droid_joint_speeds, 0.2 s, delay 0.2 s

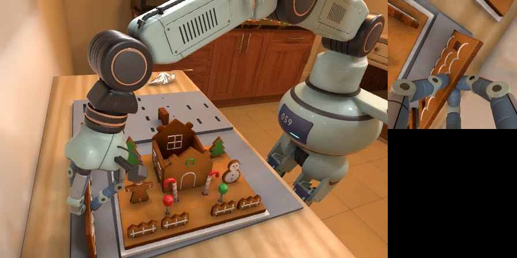R joints -14 66 42 3 48 10, 745 201 94, 31 14 -94, 95 0 31, 7, tips 0 -14 146, 8 7 144, -7 7 144. Torso joints 311. Base. Camera 706 514 447, -36 -75 -55, -92 37 10

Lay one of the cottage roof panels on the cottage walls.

[0.00, -0.06, 0.05, -0.02, 0.01, -0.01, 1.00, 0.000, 0.000, 0.000, 0.000, 0.000, 0.000, -0.005, -0.003, 0.000, 0.000, 0.000, 0.000, 0.00]
